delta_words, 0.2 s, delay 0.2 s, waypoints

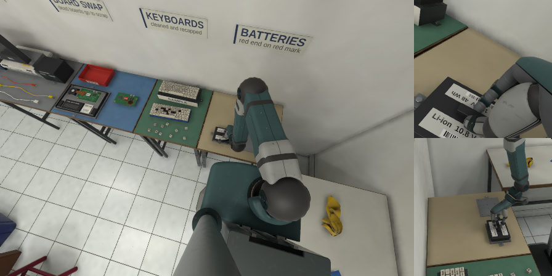R 118 991 429, -28 95 15, 23 -8 97, 3, tips 18 33 124, 16 57 126, 7 45 63. Camera 1040, 0 93 37, 100 0 0

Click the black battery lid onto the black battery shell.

R right 1 down 7 close 2t500506498i501493498m500499501
